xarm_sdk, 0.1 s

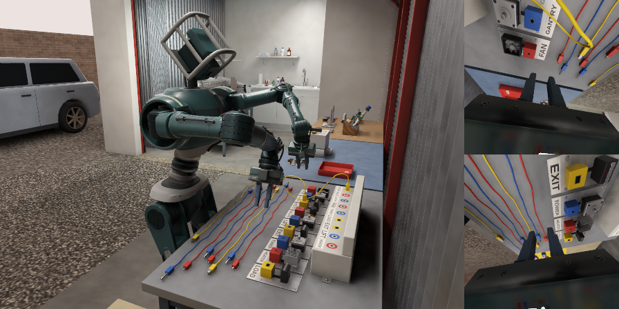R 362 -117 124, 1 -43 -90, 100 0 0, 24. L 407 307 142, 0 42 -91, -100 -1 -1, 24. Base. Camera 695 -1114 603, -39 88 -28, 91 41 1
right.set_servo_cartesian([361.8, -117.5, 124.2, 179.7, 25.7, 90.0])
right.set_gripper_position(184)
left.set_servo_cartesian([407.2, 306.9, 141.8, -179.4, 24.8, -89.1])
left.set_gripper_position(184)
base.move(0.0, 0.0, 0.0)

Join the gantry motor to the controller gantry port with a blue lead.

right.set_servo_cartesian([357.0, -154.6, 113.3, 179.7, 35.1, 90.0])
left.set_servo_cartesian([382.3, 308.7, 122.1, -179.5, 33.8, -89.1])
